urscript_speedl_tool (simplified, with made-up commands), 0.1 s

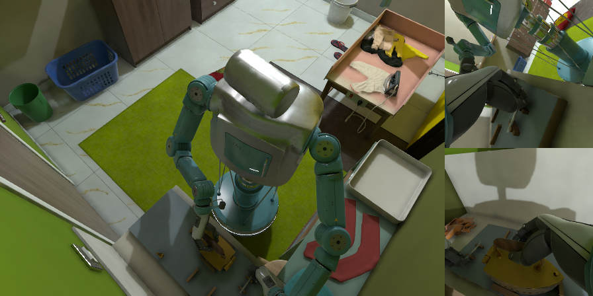R -30 1112 200, 50 75 -44, -68 2 -74, 22, tips 14 27 124, 23 64 125, 6 62 125. L 137 1227 97, -37 93 10, 37 24 -90, 3, tips 16 -37 124, 23 -52 124, 7 -59 126. Base. Camera 1274, 1 87 49, 100 -1 0

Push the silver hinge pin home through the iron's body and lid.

right: speedl(in_tool([0.000, 0.000, 0.000, 0.00, 0.00, 0.00]), a=5)
right: rq_move(237)
right: set_thumb([0.000, 0.000, 0.000])
right: set_index([0.000, 0.000, 0.000])
right: set_middle([0.000, 0.000, 0.000])
left: speedl(in_tool([0.000, 0.000, 0.000, 0.00, 0.00, 0.00]), a=5)
left: rq_move(255)
left: set_thumb([0.000, 0.000, 0.000])
left: set_index([0.000, 0.000, 0.000])
left: set_middle([0.000, 0.000, 0.000])
set_base([0.000, 0.000, 0.00])
